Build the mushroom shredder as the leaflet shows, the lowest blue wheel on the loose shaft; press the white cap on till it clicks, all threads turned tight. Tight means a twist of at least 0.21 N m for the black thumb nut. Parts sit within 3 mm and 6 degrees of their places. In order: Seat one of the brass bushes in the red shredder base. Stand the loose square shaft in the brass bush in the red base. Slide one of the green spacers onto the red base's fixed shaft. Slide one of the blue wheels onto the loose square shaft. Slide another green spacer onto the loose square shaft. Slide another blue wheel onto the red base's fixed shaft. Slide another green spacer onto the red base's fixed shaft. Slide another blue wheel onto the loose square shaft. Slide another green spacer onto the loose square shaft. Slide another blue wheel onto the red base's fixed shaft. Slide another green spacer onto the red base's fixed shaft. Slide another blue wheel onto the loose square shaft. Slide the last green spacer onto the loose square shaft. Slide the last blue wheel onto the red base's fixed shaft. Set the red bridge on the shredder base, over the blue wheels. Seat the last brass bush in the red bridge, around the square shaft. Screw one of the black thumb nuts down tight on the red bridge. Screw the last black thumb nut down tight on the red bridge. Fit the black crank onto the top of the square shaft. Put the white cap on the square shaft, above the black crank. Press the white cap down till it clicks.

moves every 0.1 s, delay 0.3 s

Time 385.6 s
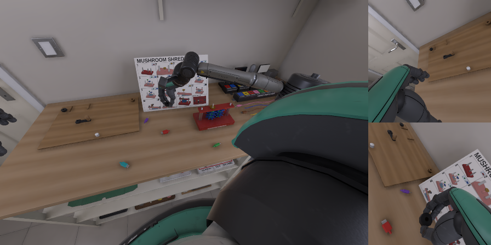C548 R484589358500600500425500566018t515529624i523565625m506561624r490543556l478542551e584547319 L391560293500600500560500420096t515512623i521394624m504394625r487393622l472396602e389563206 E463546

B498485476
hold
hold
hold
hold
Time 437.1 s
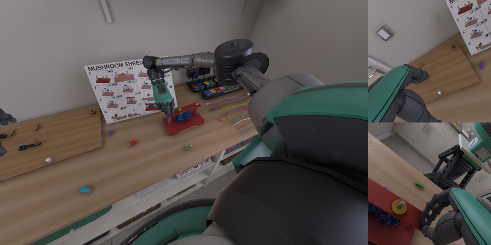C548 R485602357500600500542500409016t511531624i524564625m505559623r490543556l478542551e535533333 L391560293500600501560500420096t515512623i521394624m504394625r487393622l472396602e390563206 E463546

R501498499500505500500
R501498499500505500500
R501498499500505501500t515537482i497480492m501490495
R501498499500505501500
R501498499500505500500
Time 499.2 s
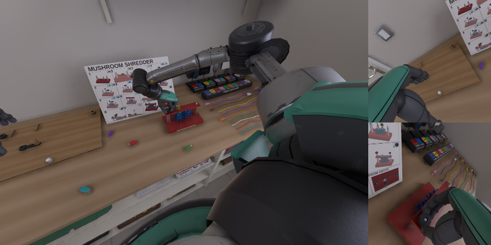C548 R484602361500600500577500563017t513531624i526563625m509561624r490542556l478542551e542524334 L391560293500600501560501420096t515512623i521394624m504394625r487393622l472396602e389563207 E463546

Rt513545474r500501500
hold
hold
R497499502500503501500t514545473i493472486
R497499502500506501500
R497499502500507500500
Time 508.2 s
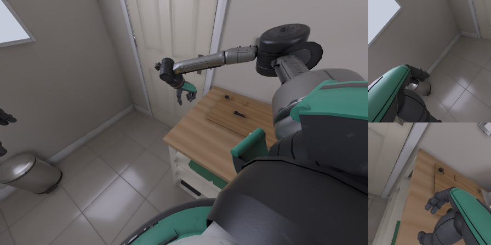C548 R507600377499600499576501564043t515518625i524576626m506576626r490540566l478539559e563525331 L391560293500600501560501420096t515512623i521394624m504394625r487393622l472396602e389563206 E463546

R545508530500488500500e528506485
R544507530500488500500e525510485
R545507531501489500500
R545505532501489500500
R545505531501489500500
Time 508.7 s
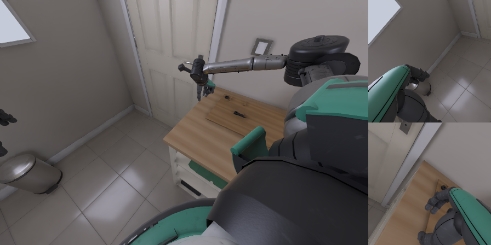C548 R532604393500600499560500580043t515518625i524576626m506576626r490540566l478539559e581528324 L391560293500600501560501420096t515512623i521394624m504394625r487393622l472396602e389563206 E463546

R545504531501489501500
R545504531501488501500
R544505530501488500500
R542509529501489500500
R537513528501490501500
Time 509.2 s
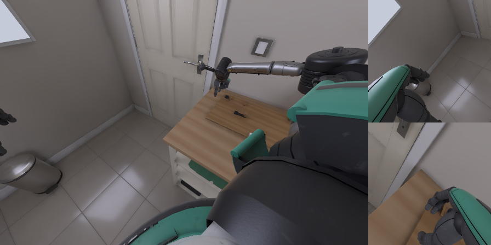C548 R556607410500600499541500591043t515518625i524576626m506576626r490540566l478539559e589532318 L391560293500600501560501420096t515512623i521394624m504394625r487393622l472396602e390563206 E463546

R524517520501493501500
R511520510
R502514504
R500505501501500500500
R499500500
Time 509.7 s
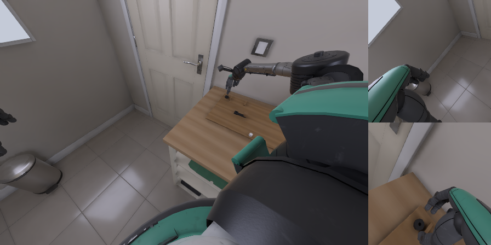C548 R578614424500600499523501597043t515518625i524576626m506576626r490540566l478539559e584535322 L391560293500600501560501420096t515512623i521394624m504394625r487393622l472396602e389563206 E463546

hold
hold
R500502500
R500504499
R500505498
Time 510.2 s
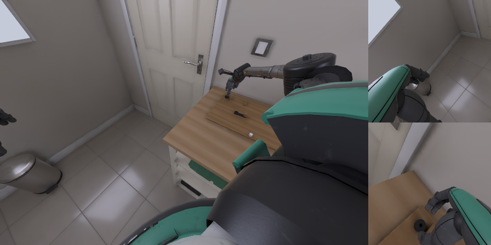C548 R579617425500600500522500597043t515518625i524576626m506576626r490540566l478539559e582537323 L391560293500600501560501420096t515512623i521394624m504394625r487393622l472396602e390563206 E463546

R501504498
R501504498
R501504498
R501505499
R501505499
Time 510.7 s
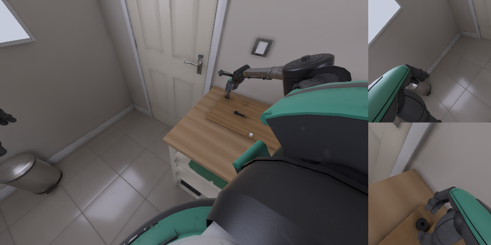C548 R579619424500600500522500597043t515518625i524576626m506576626r490540566l478539559e582537323 L391560293500600501560501420096t515512623i521394624m504394625r487393622l472396602e390563206 E463546

R500505499
R500504500
R500504500
R500505500
R500505500
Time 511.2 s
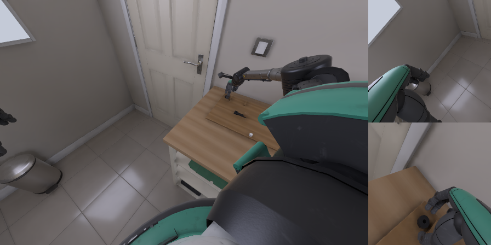C548 R579622423500600500522500597043t515518625i524576626m506576626r490540566l478539559e582538323 L391560293500600501560501420096t515512623i521394624m504394625r487393622l472396602e390563206 E463546

R500505500
R500505500e495500503
R500505500
R500504500
R500500500
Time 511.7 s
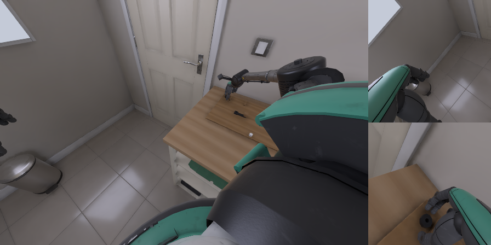C548 R579625423500600500522500597043t515518625i524576626m506576626r490540566l478539559e580539324 L391560293500600501560501420096t515512623i521394624m504394625r487393622l472396602e390563206 E463546

hold
R500500500
L500499500
hold
hold
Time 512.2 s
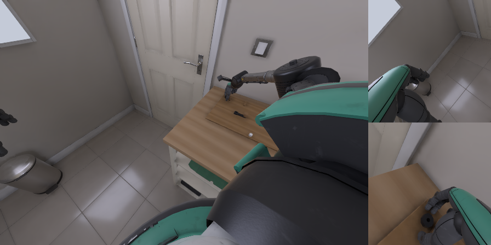C548 R579626424500600500523500597043t515518625i524576626m506576626r490540566l478539559e579540325 L391561293500600501560501420096t515512623i521394624m504394625r487393622l472396602e390563206 E463546

hold
R501500500
hold
R502500500
hold
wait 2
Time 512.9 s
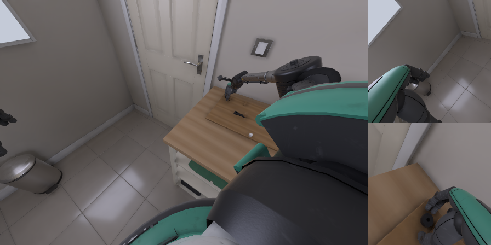C548 R579626423500600500522500597043t515518625i524576626m506576626r490540566l478539559e579540324 L391560293500600501560501420096t515512623i521394624m504394625r487393622l472396602e390563206 E463546

Rt500506500i500494500m500494500
Rt500512500i500488500m500488500
Rt500512500i500487500m500487500
Rt500512500i500494500
Rt500500499m500494500
Rt501508497i499495498m500497498r500500499
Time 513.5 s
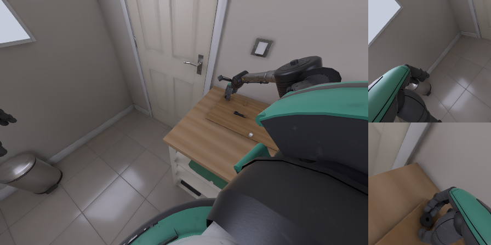C548 R580626424500600500523500597028t515525625i524568626m506568626r490540566l478539559e579540324 L391560293500600501560501420096t515512623i521394624m504394625r487393622l472396602e390563206 E463546

Rt501516495i499490497m500493496r500500497l501501498
Rt501518495
Rr500500497l501501497
Rr500500497
Rl500500498
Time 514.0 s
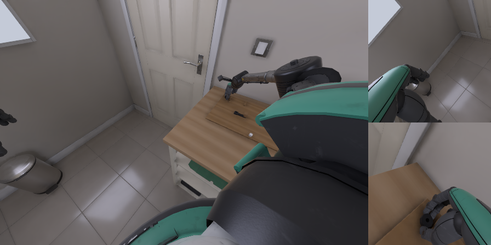C548 R580626423500600500523500597020t515528624i524564625m506562625r490540564l479540558e579540324 L391560293500600501560501420096t515512623i521394624m504394625r487393622l472396602e390563206 E463546

Rr500500497l500500498
hold
R499492500t502516496r500501497l500501498
R499479499499500500500
R492470494499497500500r500501498l500501498
R479468485500492500500
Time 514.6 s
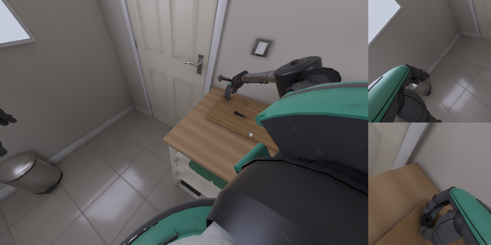C548 R580626423500600500522500597020t515528624i524564625m506563625r490540559l479540554e579540324 L391560293500600501560501420096t515512623i521394624m504394625r487393622l472396602e390563206 E463546

R468472478500487500500t503517495i498490497m500493497r500501498l500501498
R461479474500485500500t503519494i498489497m500491497
R458485472499484500500t503521493i498488496m499491496r500501499
R457487472499483500500t503523492m499490496r499501500
R456488472499483500500
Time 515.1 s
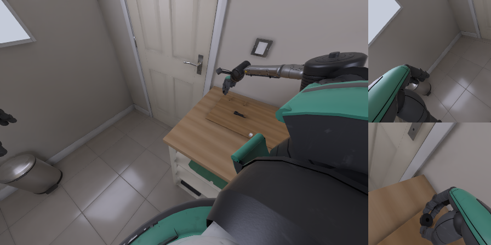C548 R569611417500600500509500600020t515529624i524564625m506563625r490542556l478542551e590534318 L391560293500600501560501420096t515512623i521394624m504394625r487393622l472396602e389563206 E463546

R456487471499483500500
R456486471499483501500
R457486472499483501500
R456487472499483500500
R456487472500484500500
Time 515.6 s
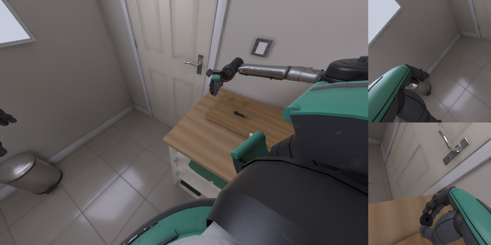C548 R545604402501600500478500598019t516529624i525564626m506563625r489543556l478542551e597534311 L391560293500600501560500420096t515512623i521394624m504394625r487393622l472396602e390563206 E463546

R456487472500484500500
R457486472499483500500
R457486471499483501500
R457486472499484501500
R461488475500485500500t502521493i497487496e489494512
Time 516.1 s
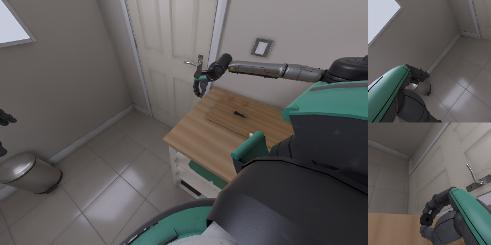C548 R522596386501600500449500586019t516529624i525564626m506563625r489543556l478542551e597533311 L391560293500600501560501420096t515512623i521394624m504394625r487393622l472396602e390563206 E463546

R467490479500488500500e489493511
R478492486500492500500e492495508
R491497493e497499504
R498499498e500500501
R500500500499500501500e500500500
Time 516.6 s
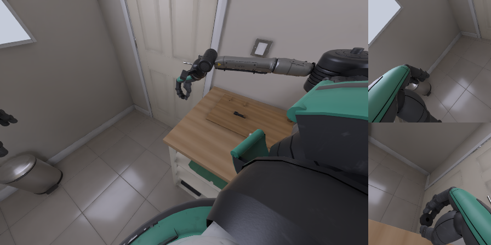C548 R501591374501600500428500570019t516529624i524564626m506562625r489543556l478542551e592531316 L391561293500600501560501420096t515512623i521394624m504394625r487393622l472396602e390563206 E463546

Re500499500
hold
B498499497
L500500500 B491496488
B482492476
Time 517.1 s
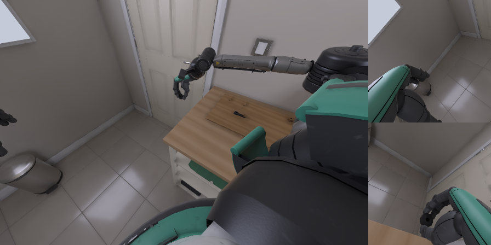C548 R500590372500600499427501569019t516529624i524564626m506562625r489543556l478542551e591531316 L391560293500600501560501420096t515512623i521394624m504394625r487393622l472396602e389563206 E463546

B473488463
R507498498501500501500 B464485452
B457483443
B453481437
R500498497 B450480433
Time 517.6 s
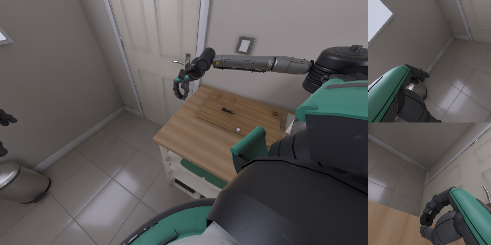C548 R500590372501600499427501569019t516529624i524564626m506562625r489543556l478542551e589530319 L391561293501600500560500420096t515512623i521394624m504394625r487393622l472396602e389563204 E463546

Rt501521493m500491497 B449480432
B450481433
B453482436
B458483442
B464485451
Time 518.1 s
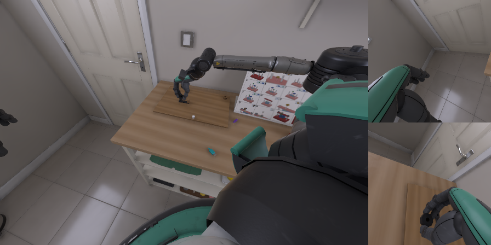C548 R500590372500600500427500568019t515529624i524564626m506563625r489543556l478542551e586531320 L391561293500600500560500420096t515512623i521394624m504394625r487393622l472396602e387563204 E463546

B472488462
B481492474
B490496486
B497496493
B499492491
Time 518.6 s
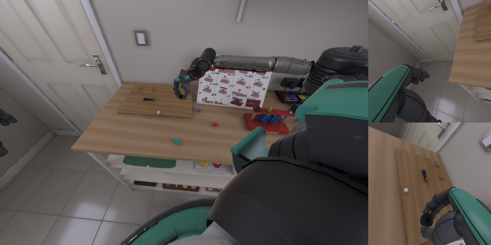C548 R500590373500600500427500568019t515529624i524564626m506563626r489543556l478542551e588531318 L391560293499600501560501420096t515512623i521394624m504394625r487393622l472396602e388563206 E463546

B497485482
B495477472
B493469463
B491464456
B490460450
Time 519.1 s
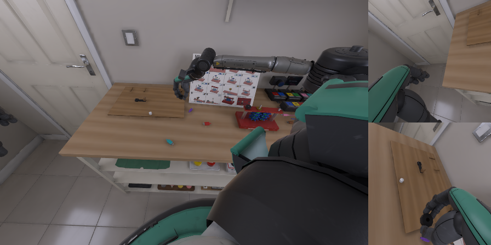C548 R500590372501600500427501568019t515529624i524564626m506563626r489543556l478542551e591531317 L391561293501600501560500420096t515512623i521394624m504394625r487393622l472396602e391563205 E463546

B489457445
B488454443
B488454442
B489454442
B489456444
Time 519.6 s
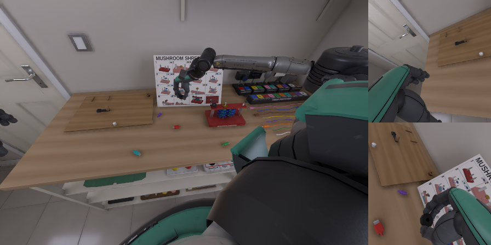C548 R500590372500600500427500569019t515529624i524564626m506563626r489543556l478542551e588531317 L391561293500600501560500420096t515512623i521394624m504394625r487393622l472396602e388563202 E463546

B489458448
B491463453
B493468460
B494474468
B496481477
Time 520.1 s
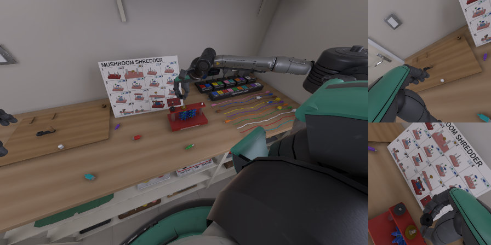C548 R500590372500600500427500568019t515529624i524564626m506563626r489543556l478542551e587531316 L391561293500600500560500420096t515512623i521394624m504394625r487393622l472396602e388563203 E463546

B498489486
hold
R497499499500500499500
hold
hold
